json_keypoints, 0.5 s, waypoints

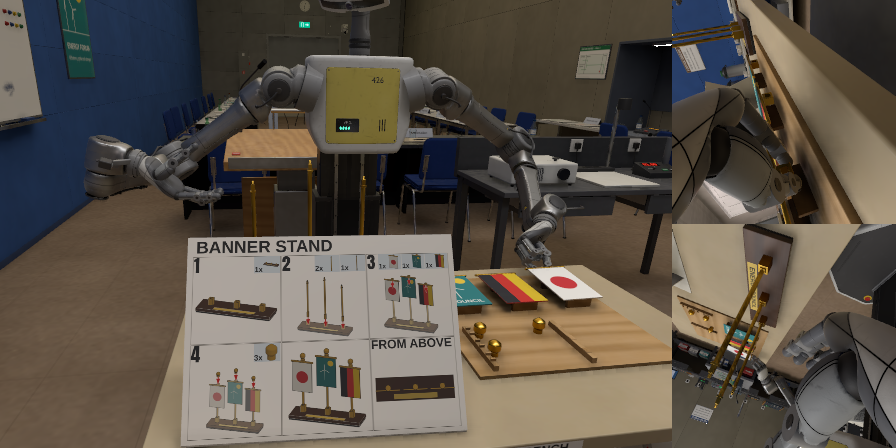R 407 -426 293, 23 91 33, -10 36 -93, 104, tips 9 -10 133, 25 112 135, 7 113 135, -11 113 131. L 467 421 34, 87 0 -48, 0 100 0, 1, tips 17 -38 134, 17 -64 135, 7 -48 73, -11 -44 64. Base. Camera 1481 -293 509, -94 15 -31, 15 99 2
{"right": {"points": [379.1, -536.0, 253.5, 413.1, -448.8, 350.8, 400.2, -403.8, 236.2], "thumb": [8.8, -10.0, 133.1], "index": [24.9, 112.3, 134.9], "middle": [6.5, 112.7, 135.3], "ring": [-11.4, 113.1, 131.3]}, "left": {"points": [361.7, 421.5, 91.7, 466.7, 431.8, 33.6, 466.6, 410.8, 33.6], "thumb": [16.6, -38.5, 133.8], "index": [17.0, -63.8, 135.1], "middle": [7.0, -47.5, 72.9], "ring": [-10.6, -44.3, 63.9]}, "base": [0.0, 0.0, 0.000]}

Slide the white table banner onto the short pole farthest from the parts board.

{"right": {"points": [379.1, -536.0, 253.4, 413.0, -448.8, 350.7, 400.2, -403.8, 236.2]}, "left": {"points": [362.1, 421.4, 124.2, 467.2, 431.1, 66.3, 467.2, 411.1, 66.2], "thumb": [20.9, -73.6, 116.0], "index": [23.9, -30.1, 117.3], "middle": [7.1, -48.1, 68.1], "ring": [-10.6, -45.3, 61.0]}}
